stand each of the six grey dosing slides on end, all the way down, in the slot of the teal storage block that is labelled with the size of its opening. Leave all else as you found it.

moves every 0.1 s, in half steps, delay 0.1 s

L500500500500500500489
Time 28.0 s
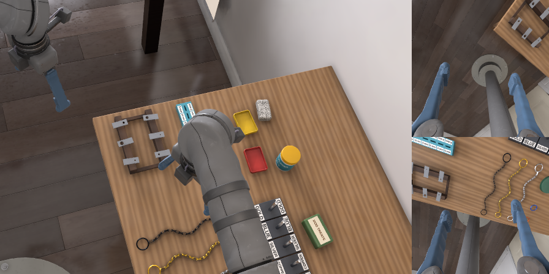C563 R532751337500600500572500430124e551691256 L449748391500600500572500430124e371697415

R501500499 L501500499500502500500
R504498496 L503500500501506499478
R507498490 L508500497504522496500
R511496483 L515498492508542491467
R516494474 L526498486514570485500
R522492468 L536498482522594482487e511550497
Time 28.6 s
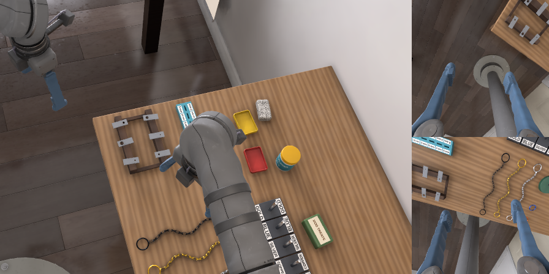C563 R533751335500600500572500430124e552691253 L451748390504600503559500420091e372700415

R526492464 L545502479529612481500e518566492
R528492461 L553506476538622480489e524578489
R528490458 L557516474545626484500e526590484
R528490458 L558526470551628487488e526604475
R527490460 L557540471556626490500e520620464
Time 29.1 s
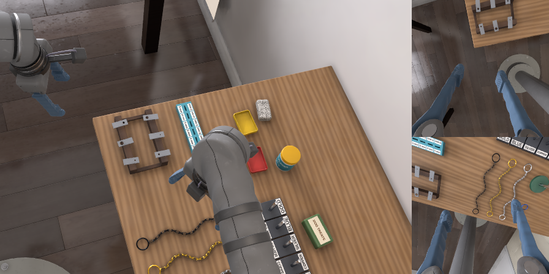C563 R539749327500600500572500430124e553690243 L462750385525596515479521405063e377717412

R527490460 L556554473561622491489
R527490462 L553568476566618494500
R524492465 L552578477572612496500e474622437
R520494472 L552588480578608496489e459596445
R515494478 L550594481583606499500
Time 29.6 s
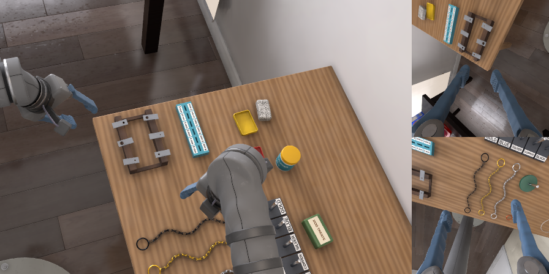C563 R544747318500600500572500430124e553690235 L474763380548584525420554474040e375743401

R509496484 L549598486589604501489
R505498491 L545596487595602501500
L538590492596596503500
L530582495595588504500
L521570498586574504500
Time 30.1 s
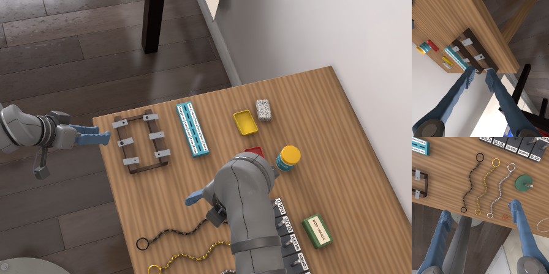C563 R546746316500600500572500430124e552690233 L484783377569565532435536566024e366748397

L511558500569558502500
L506544503548538501500
L500530503527522501500
L501518501
hold
